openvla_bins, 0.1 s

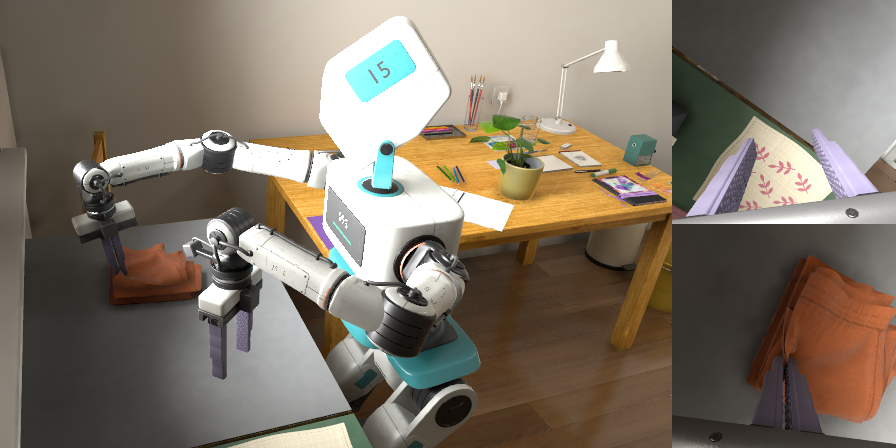R -516 111 1559, 6 83 56, 85 -33 41, 4. L -184 236 1156, -8 87 49, 40 -42 82, 69. Base. Camera 1739, 8 -87 -49

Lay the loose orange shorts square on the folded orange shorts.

128 128 128 128 128 128 0 128 128 128 128 128 128 138 128 128 128
